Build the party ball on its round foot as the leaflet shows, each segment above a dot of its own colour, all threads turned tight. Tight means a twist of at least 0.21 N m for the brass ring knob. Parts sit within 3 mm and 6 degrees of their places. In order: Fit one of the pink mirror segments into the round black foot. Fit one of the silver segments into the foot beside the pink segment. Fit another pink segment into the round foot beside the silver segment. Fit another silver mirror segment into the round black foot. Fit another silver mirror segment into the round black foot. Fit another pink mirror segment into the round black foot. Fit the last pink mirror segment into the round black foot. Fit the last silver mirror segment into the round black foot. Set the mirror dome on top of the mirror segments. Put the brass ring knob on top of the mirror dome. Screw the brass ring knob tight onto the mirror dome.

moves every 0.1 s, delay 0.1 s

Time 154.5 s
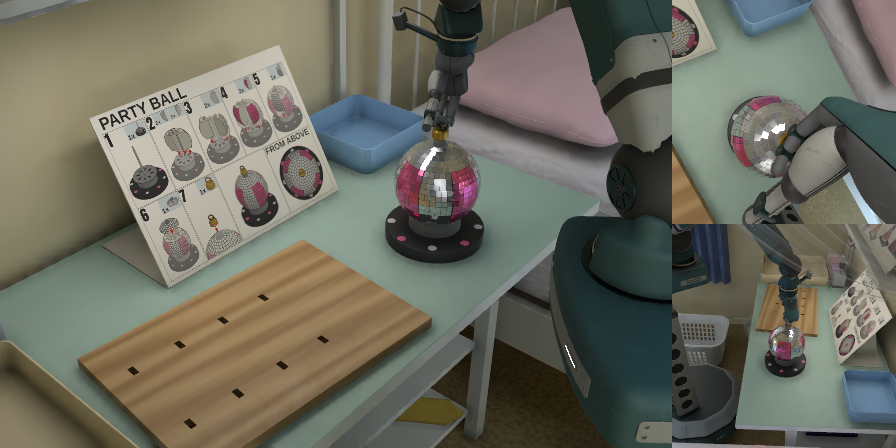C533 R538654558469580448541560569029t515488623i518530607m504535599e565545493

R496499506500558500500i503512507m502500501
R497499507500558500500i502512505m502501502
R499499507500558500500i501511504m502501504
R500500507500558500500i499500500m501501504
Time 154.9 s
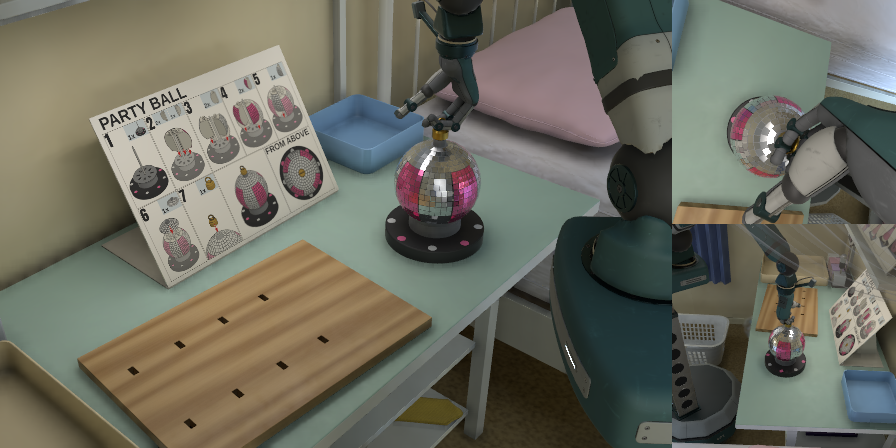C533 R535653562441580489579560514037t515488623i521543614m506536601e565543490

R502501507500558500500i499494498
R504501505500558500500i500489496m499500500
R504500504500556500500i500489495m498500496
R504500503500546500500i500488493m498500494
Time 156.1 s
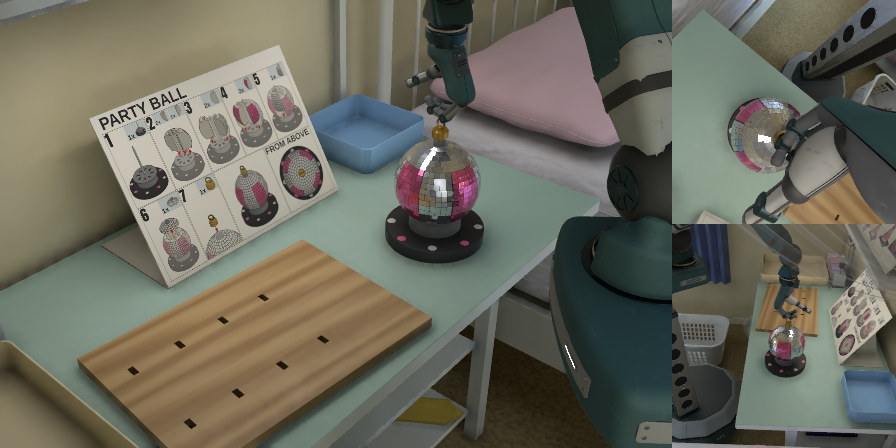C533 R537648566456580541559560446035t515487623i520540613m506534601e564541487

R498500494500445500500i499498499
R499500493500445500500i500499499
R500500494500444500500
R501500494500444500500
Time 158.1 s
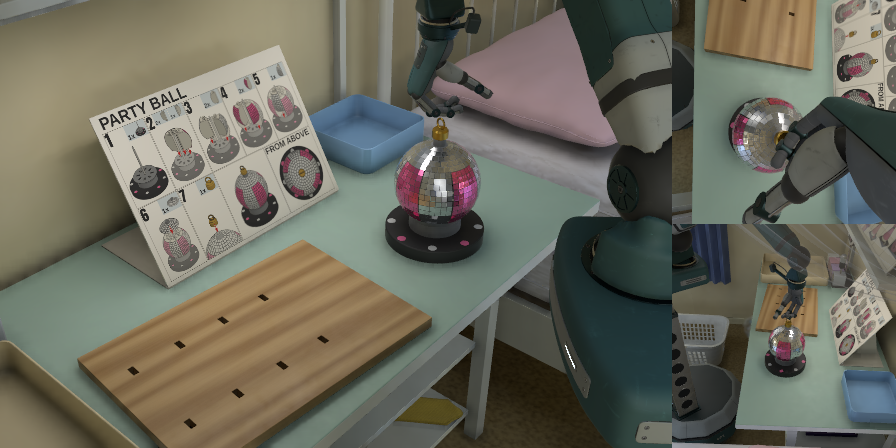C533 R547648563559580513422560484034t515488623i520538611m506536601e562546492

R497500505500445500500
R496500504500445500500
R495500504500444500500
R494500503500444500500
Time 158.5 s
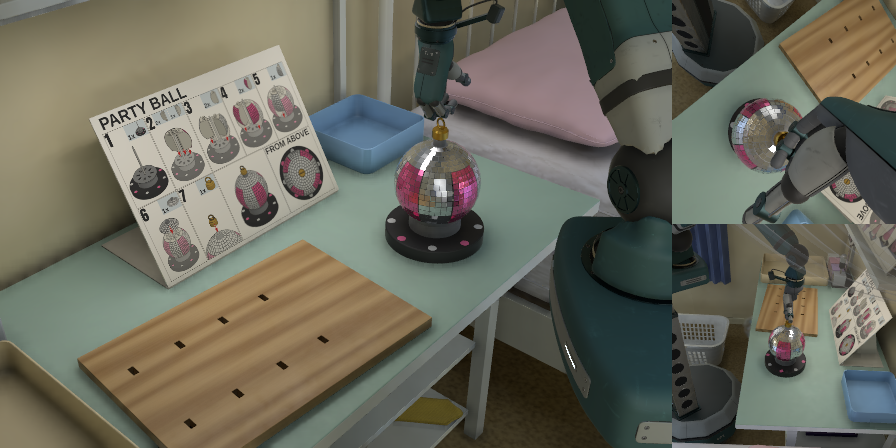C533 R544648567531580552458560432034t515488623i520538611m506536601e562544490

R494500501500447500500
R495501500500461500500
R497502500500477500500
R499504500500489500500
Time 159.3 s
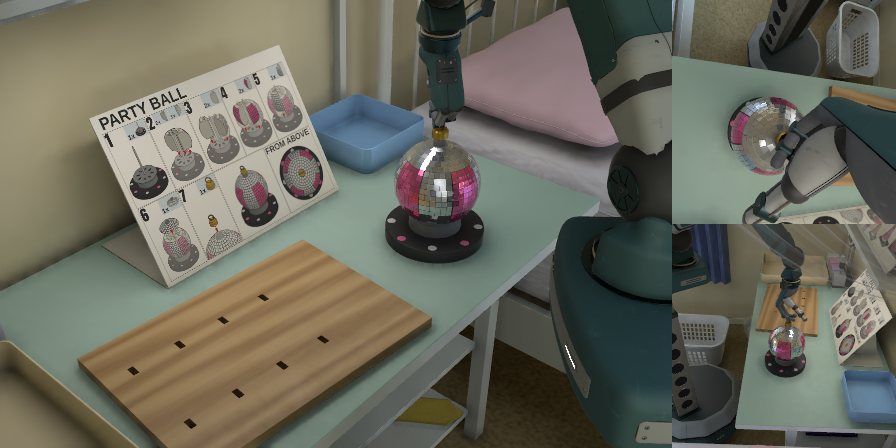C533 R540651568490580560513561422034t515488623i520538611m506536601e562543489

R500508500i500502501
R499508501i500505503
Ri501508506m500503502
R500504501500500500500i500509506m499505504
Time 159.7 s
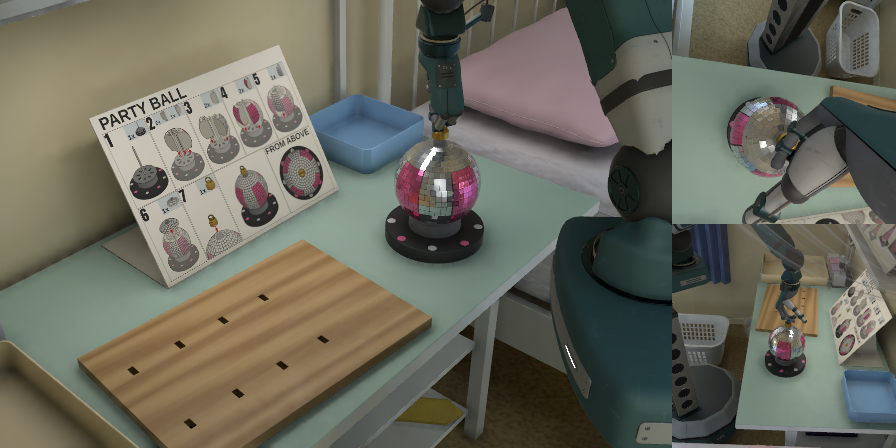C533 R540653568490580559514560421033t515488623i520537611m506534599e562544490

Ri500508506m499506505
R499502499500502500500i501504503
R502502499500512500500i501500500m500504504
R505502499500525500500i500496496m501502503
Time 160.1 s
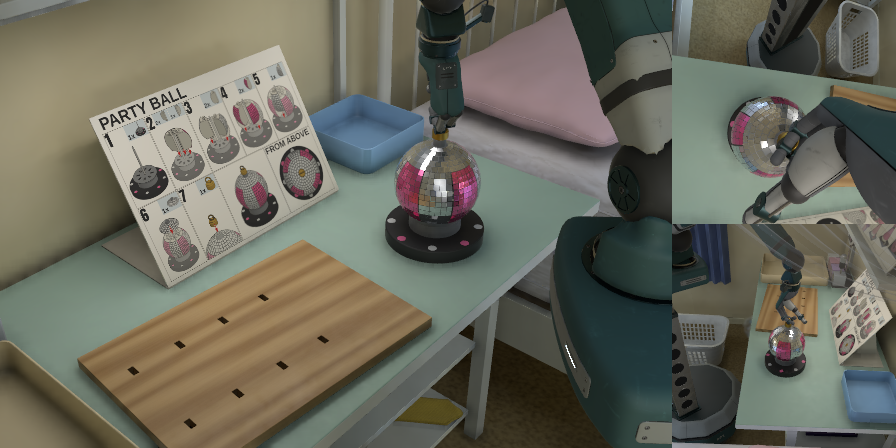C533 R540653568491580559512560421037t515488623i520543616m505538602e562544490

R506501499500540500500i498492492m502499500
R507501498500552500500i499495495m502496498
R506501496500557500500i500495496m503494495
R506500495500558500500i500499501m501493494
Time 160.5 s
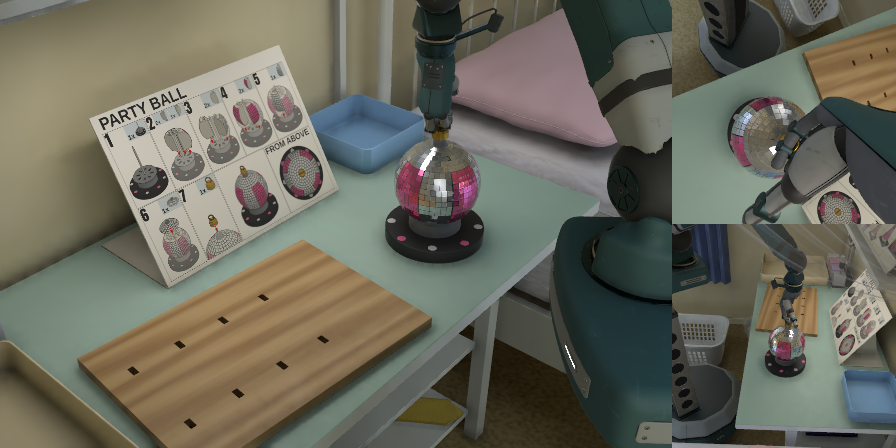C533 R544653567528580553463560429033t515488623i519536609m507536602e561545491

R505500494500559500500i500502503m498495494
R504500493500559500500i500505506m498497495
R502500492500558500500i501506505m497502499
R500500492500558500500i500502501m498506503
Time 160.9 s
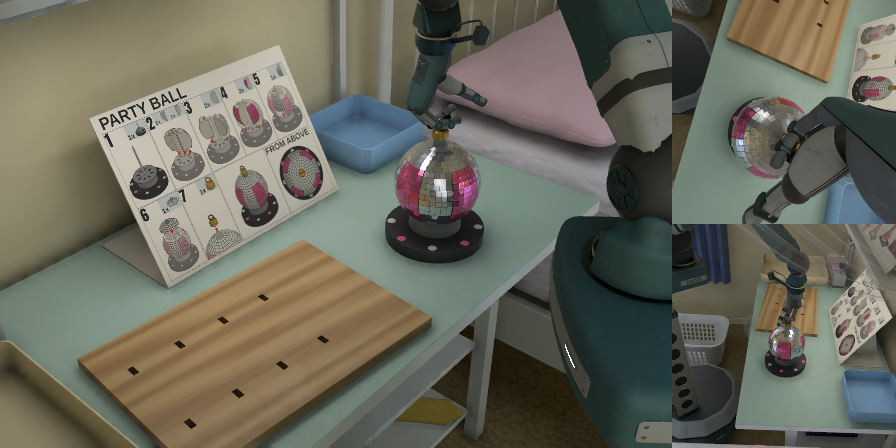C533 R546654563559580514422560481032t515488623i520539613m506532596e561547493

R499500492500558500500i500499497m499509507
R497500492500558500500i500496495m500511509
R495501494500558500500i500497495m501512512
R493502494500558500500i499497496m502510512
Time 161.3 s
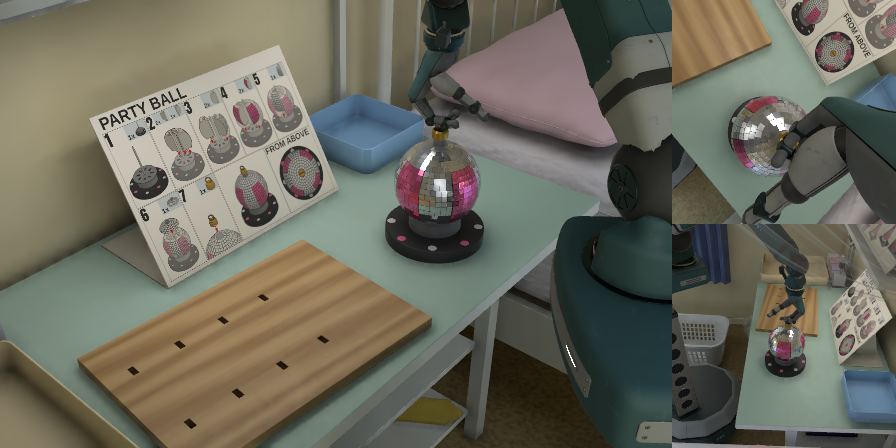C533 R546653559549580465435560546035t515488623i520538611m503537600e563548495

R492502495500558500500i499498498m502508510
R492501497500558500500i499499502m501502505
R492501499500558500500i500500504m501496498
R493502501499558500500i501502504m503491491
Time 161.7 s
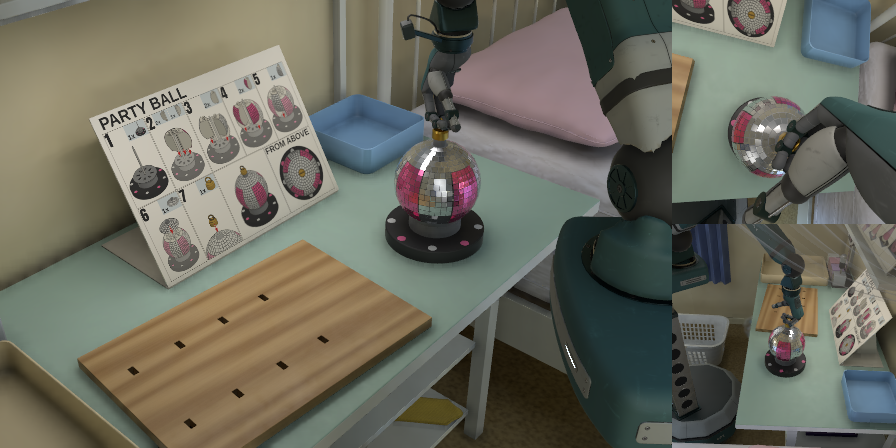C533 R541653557506580441492560580036t515488623i519536610m505541608e564547494

R494501503499558500500i501502501m501489485
R494500503500558500500m499489485
R495500504500558500500i500502499m497494487
R497500506500558500500m496500495
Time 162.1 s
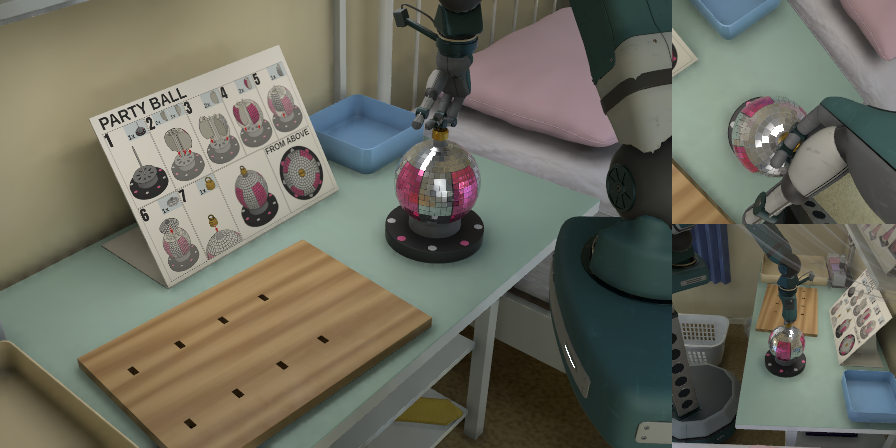C533 R536653559459580456554560559031t515488623i520538612m506529593e565545492

R498500506500558500500m498507506
R499500507500557500500i500501501m500510514
R501501507500558500500i500500501m502510515
R502502508500558500500i500499501m502512514
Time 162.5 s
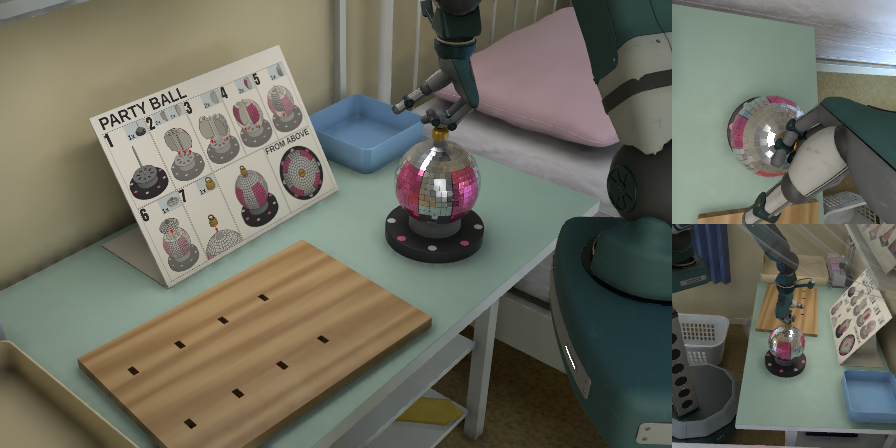C533 R535653563440580502580560498033t515487623i520539612m503532595e565543490

R503502508500558500500m501513514
R504501506500556500500m499511510
R505501504500546500500i500498499m500504505
R504501502499533500500i500497497m501498498
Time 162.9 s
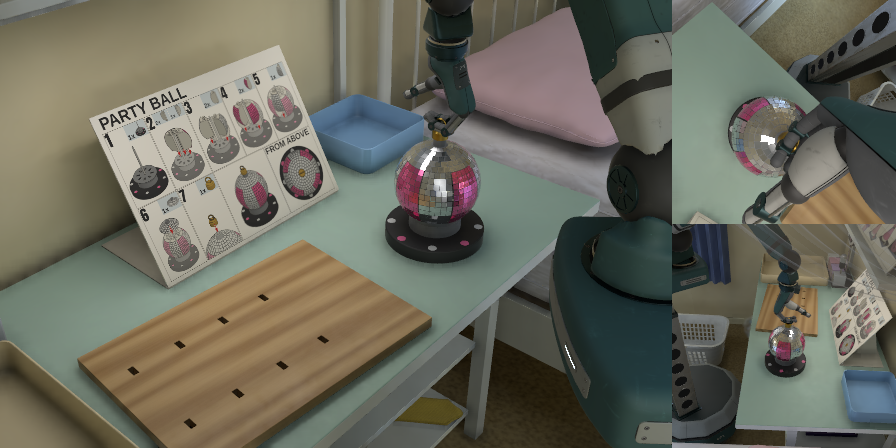C533 R537653567460580546552561440038t515488623i520539613m505542608e563543489

R503497501499518500500m502492491
R502491501500505500500i500497496m502489485
R499486499501494500500i500498498m504490485
R497487497500484500500i500500501m502492486
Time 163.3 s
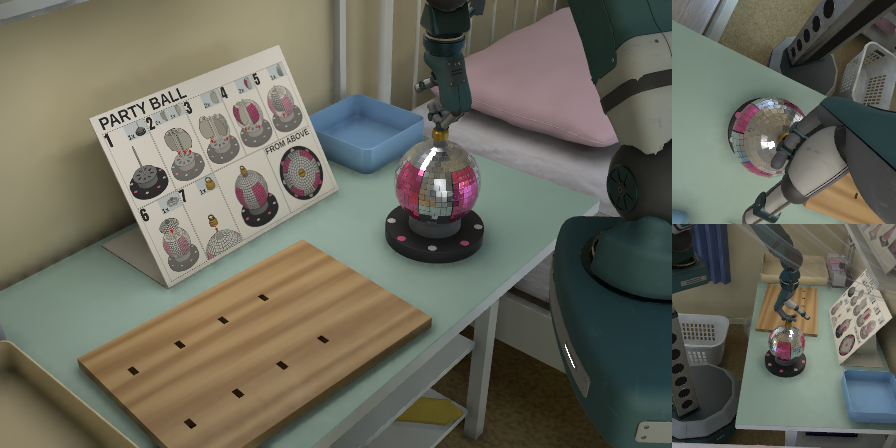C533 R539651568471580553538560430032t515488623i520536609m507533597e563543489

R496493497500468500500i500502502m499500500
R495498497500453500500i500502502m497504508
R496500495500446500500m497506511
R497499494500445500500m499505507
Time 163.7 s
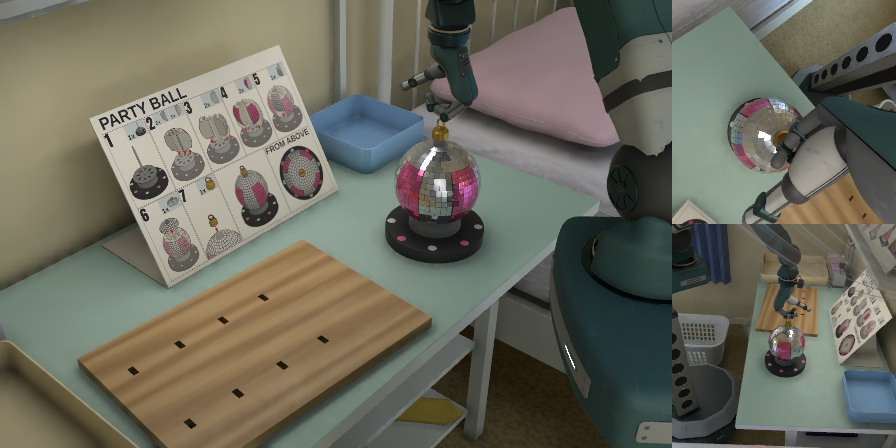C533 R536648565448580531569560459032t515488623i520537611m506532596e564541487

R499500494500445500500
R500500494500444500500
R502500494500444500500
R503500494500444500500
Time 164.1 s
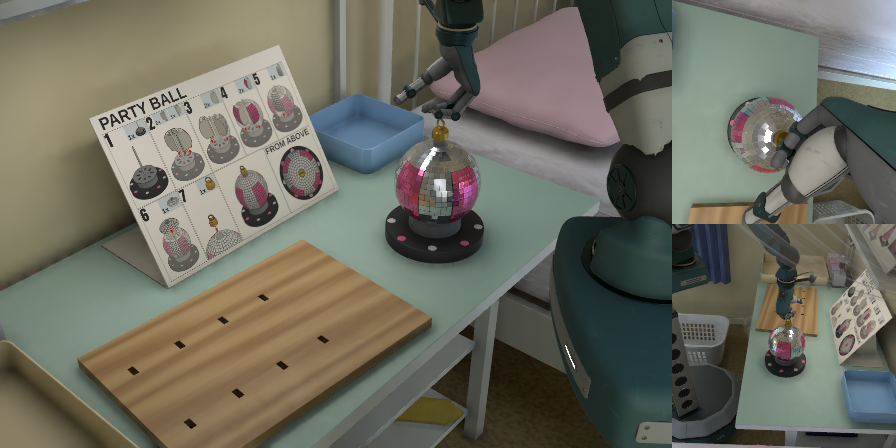C533 R535648561442580483577560522034t515488623i520538611m506535600e565541488

R504500494500445500500
R504500495500445500500
R505500497500444500500
R506500498500445500500
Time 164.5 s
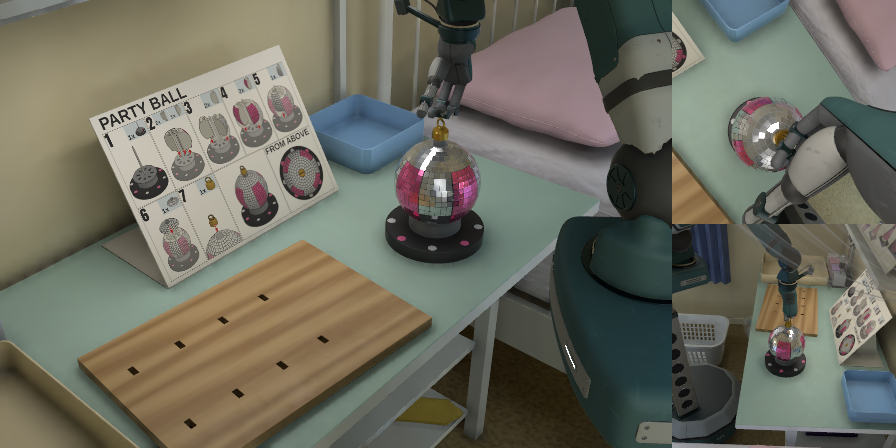C533 R538648557473580446537560571034t515488623i520538611m506536600e566543490

R507500499500445500500
R506500500500445500500
R506500501500444500500
R506500503500444500500
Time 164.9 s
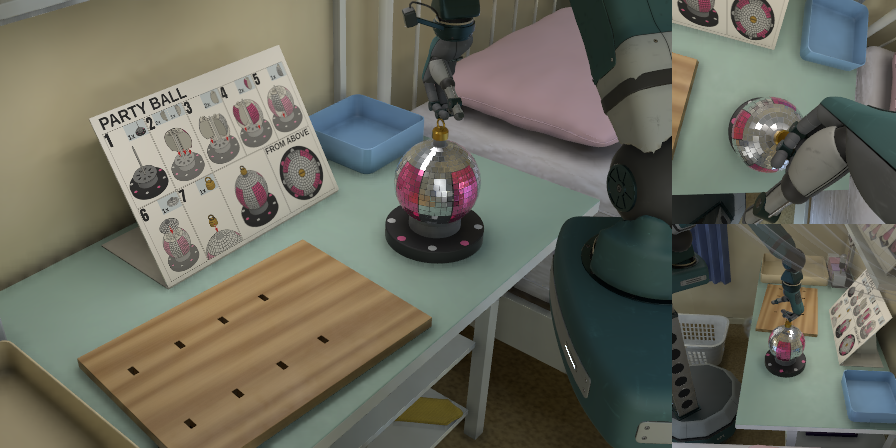C533 R543648557520580443473560575034t515488623i520538611m506536600e565545492

R505500504500445500500
R504500504500444500500
R503499505500444500500
R502499506500445500500
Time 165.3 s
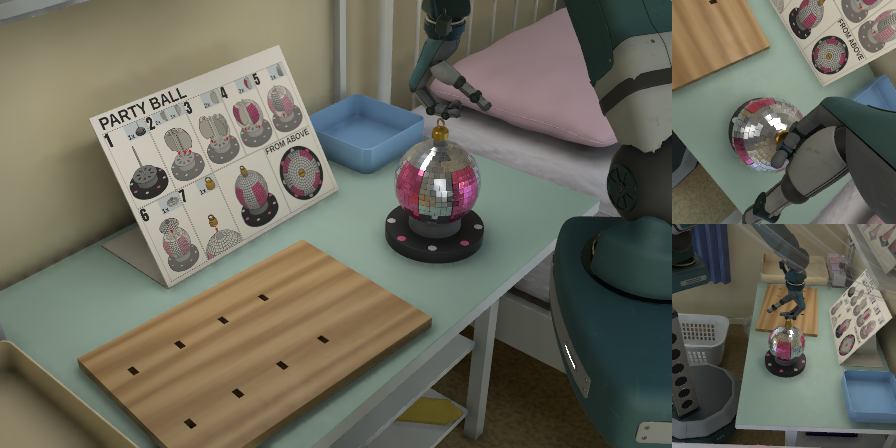C533 R546648560555580476427560532034t515488623i520538611m506536600e563546493

R500500507500445500500
R499500507500445500500
R498500506500444500500
R497500505500444500500
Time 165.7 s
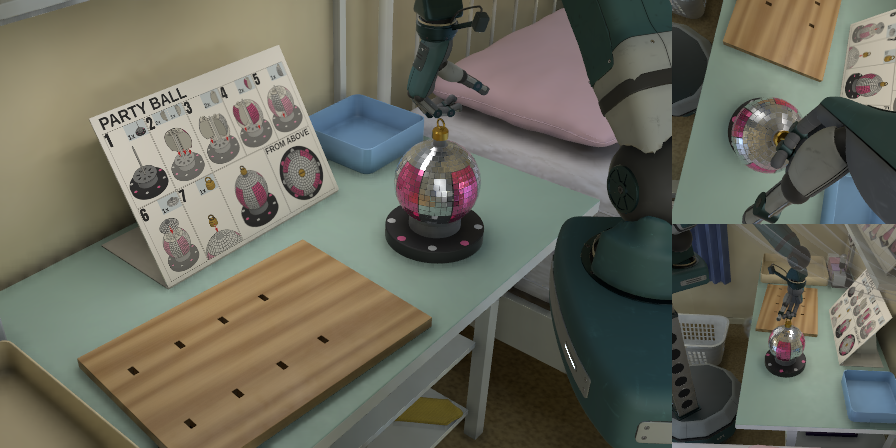C533 R546648565555580524427560469034t515488623i520538611m506536600e562545492

R496500504500445500500
R495500504500445500500
R494500503500445500500
R494500501500447500500
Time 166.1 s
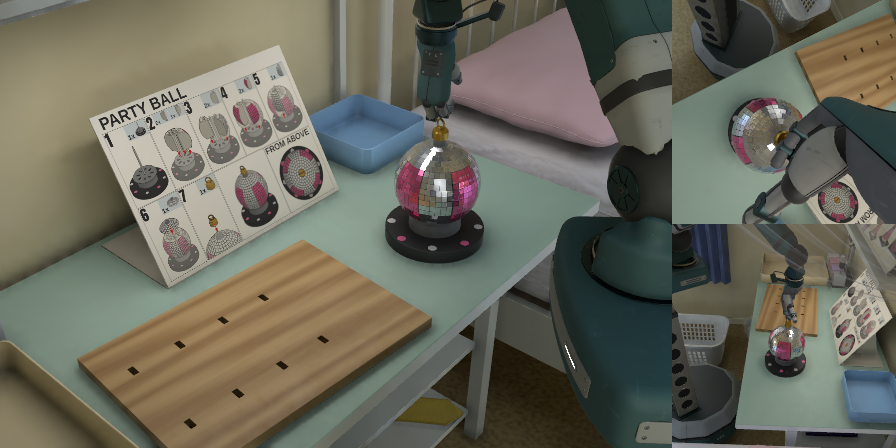C533 R543648568520580557473560425034t515488623i520538611m506536600e562543490

R495501500500460500500
R497502500500476500500
R499504500500489500500
R500506500
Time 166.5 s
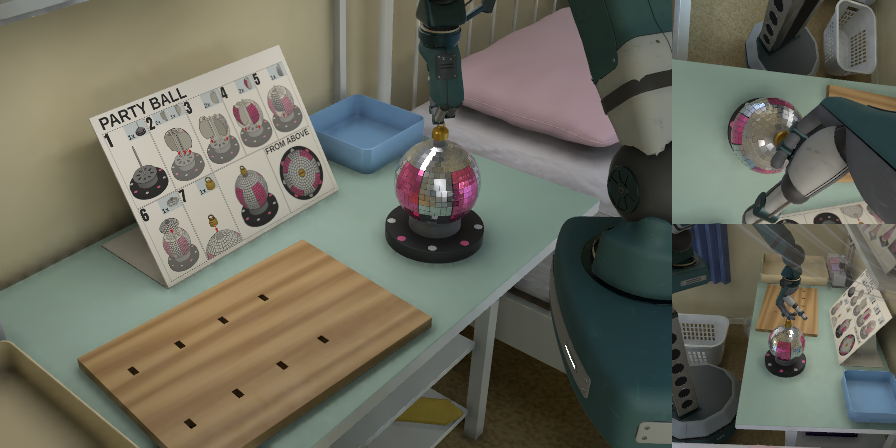C533 R540649568490580560513560421034t515488623i520538611m506536600e562542488

R500507500
R500508500
R500508500
R500509500i500502502
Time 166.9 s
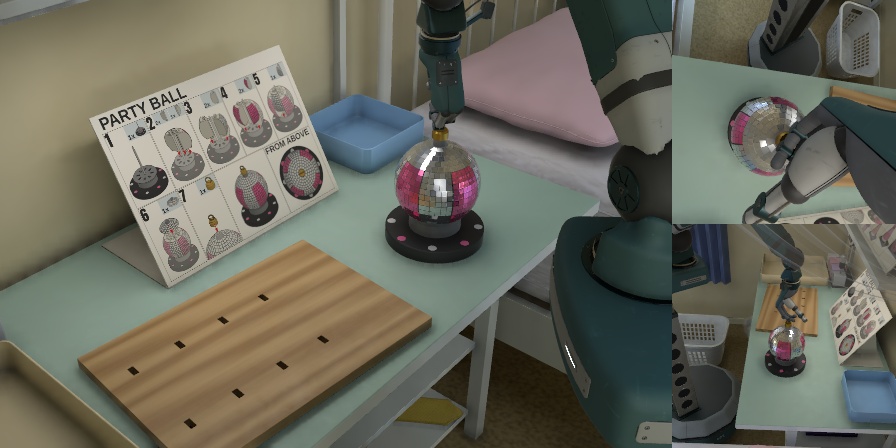C533 R540651568489580560514561422033t515488623i520536610m506535600e562543489

Ri500506504m500501502
R499507501i502511507m499503504
Ri503515509m499505505
Ri503516510m499507506
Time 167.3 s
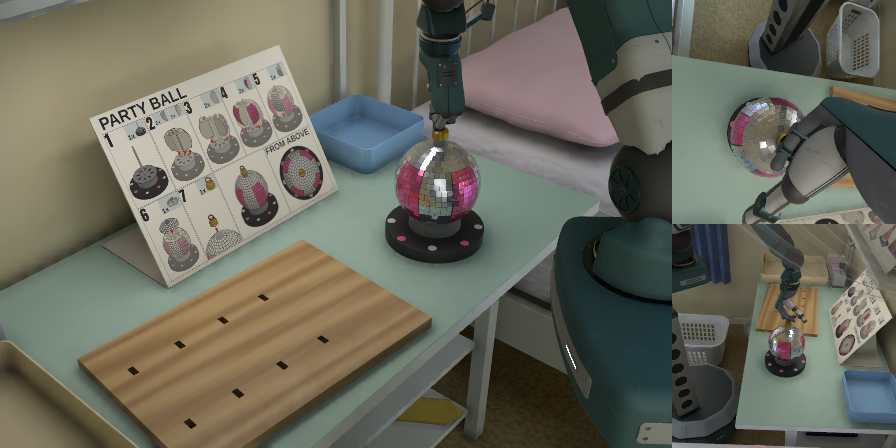C533 R540652568489580559514560421032t515487623i519536610m505534600e562543490

Ri503512506m500507506
R501501501500502500500i499503501
R503502500500512500500i498495497m501499499
R505502500500525500500i499488492m502495495
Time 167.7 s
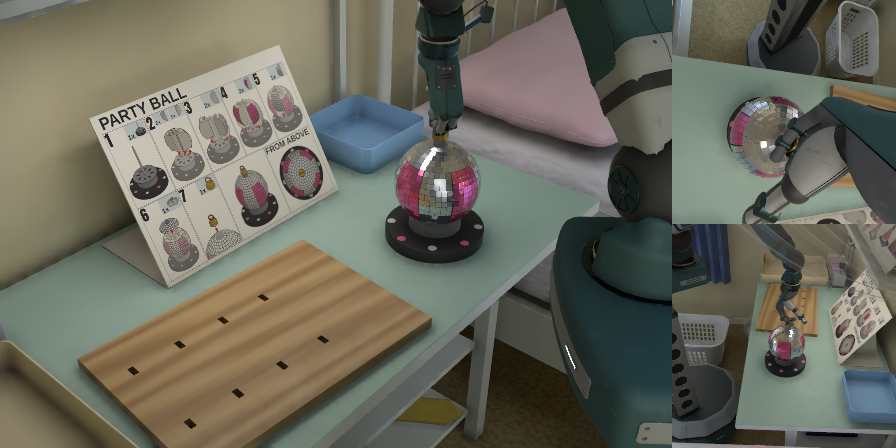C533 R540653568491580559512560421040t515488623i521545616m505540605e562544490

R506502499501540500500i501486490m503491491
R506500498501552500500i500486489m504491490
R506499497500557500500i498489491m502492491
R505499496500558500500i498496497m498495494
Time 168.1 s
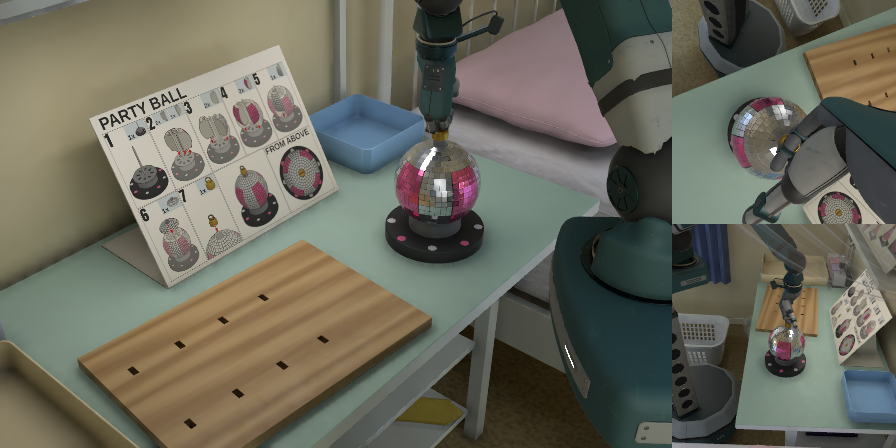C533 R544654567528580554463560429029t515488623i520531606m508532597e561545491

R504500494500558500500i499506506m497501502
R504500493500559500500i502515513m497509510
R502500492500559500500i503516513m498511513
R500501492500558500500i503516509m499512513
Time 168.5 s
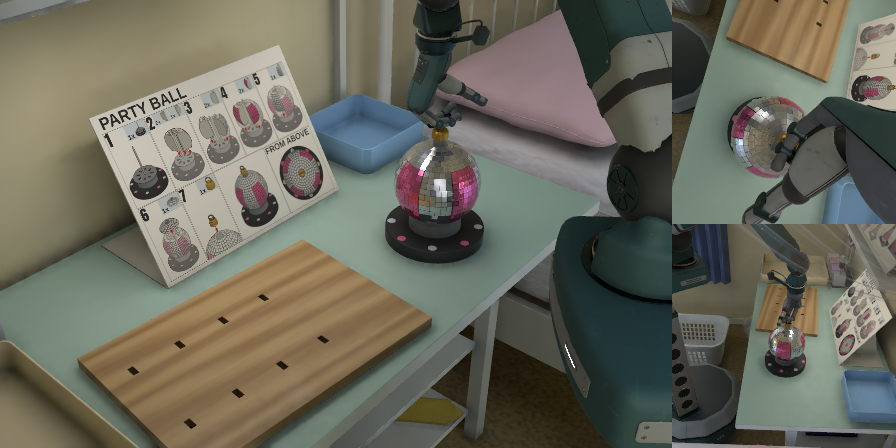C533 R546653564558580514422560482032t515487623i520537613m505532596e561547493

R499502492499558500500i500502500m501513512
R497501492499558500500i499495495m501510507
R495502492500558500500i499488491m501505502
R493502493500558500500i501484487m501500496
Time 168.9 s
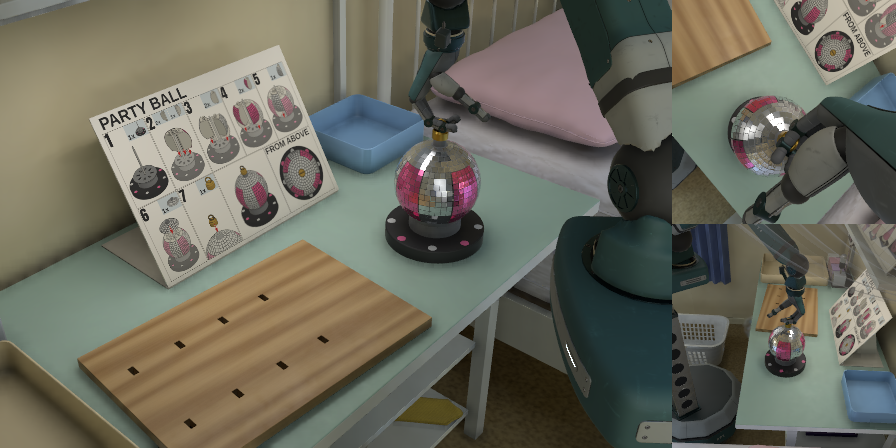C533 R545653559549580465435560546039t515488623i520543615m505540606e563548495

R493501496500558500500i500485487m502496492
R494501498500558500500i497490491m504492489
R494500500500558500500i498500501m504490489
R493499501500558500500i500510511m502490492
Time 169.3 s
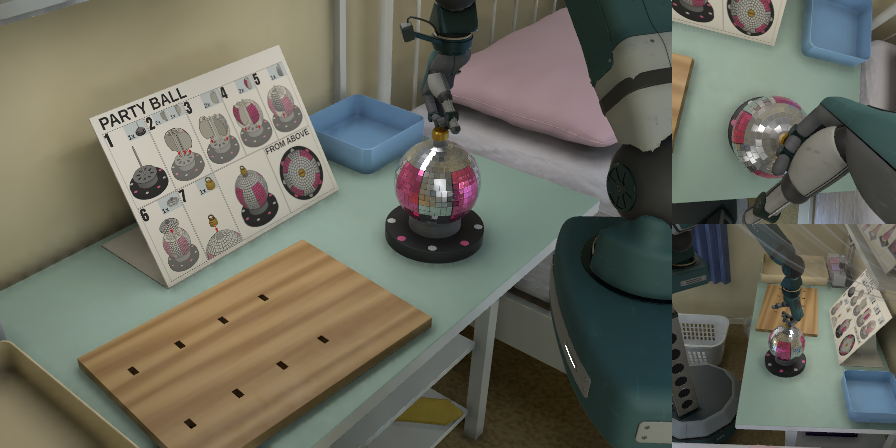C533 R541654557506580440492560579028t515488623i519527601m507536597e564547494

R493499503500557500500i502515513m497493498
R494500504500558500500i503516512m496499506
R495501505500558500500i503516509m497508513
R496501506500557500500i502513506m498512514
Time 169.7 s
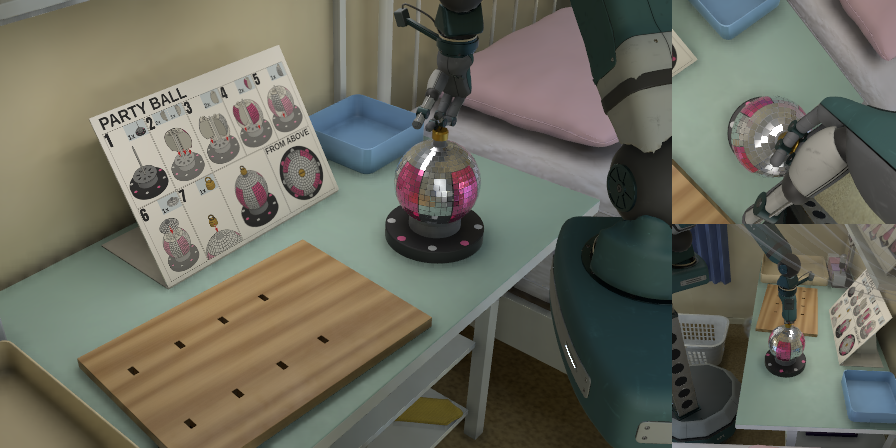C533 R537653559459580456555560558033t515487623i521543615m505528595e565545492

R498502507500557500500i499504500m499512511
R499503508500558500500i498494495m500511507
R500504508499558500500i499486489m502511503
R502504508499558500500i501484488m502510501
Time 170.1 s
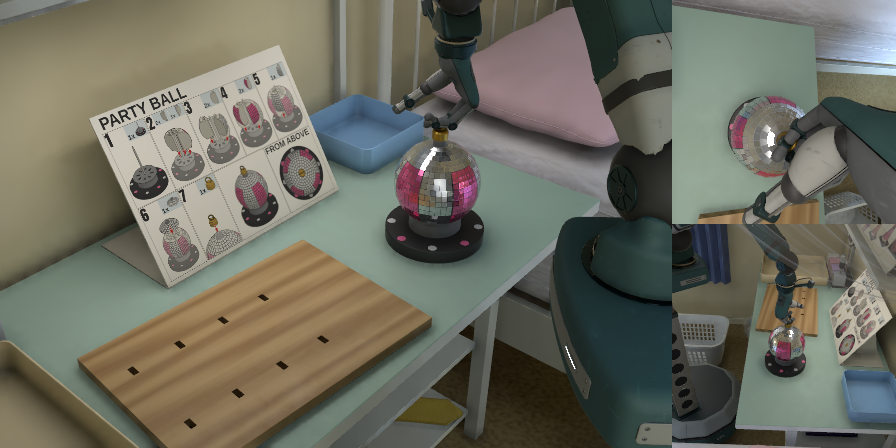C533 R535653563440580502580560498037t515488623i520546616m503533600e565543490

R504504506499558500500i500485488m502510501
R504502506500555500500i498489492m501508502
R504501504500546500500i498495500m501501503
R503500503500533500500i498502505m502495502
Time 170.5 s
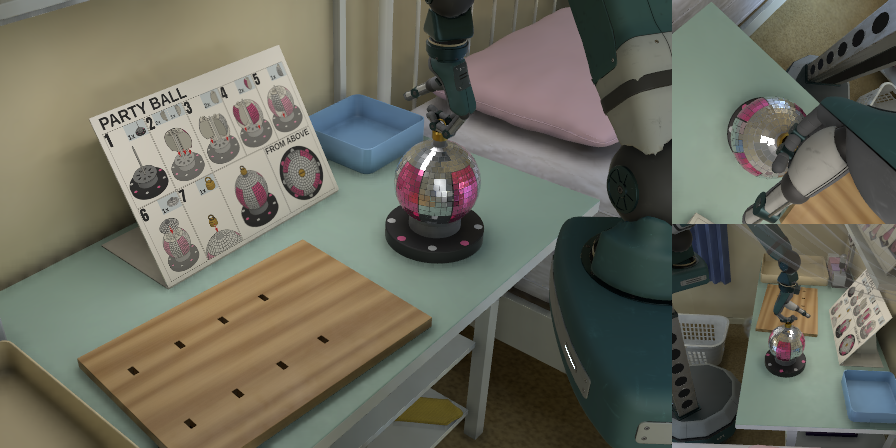C533 R538654567460580545553560440033t515488623i519529603m505542600e563543489

R502496502500518500500i501509508m502490499
R501491501500505500500i501509506m501490498
R499487500500494500500m498490497
R497487498500484500500m498494497
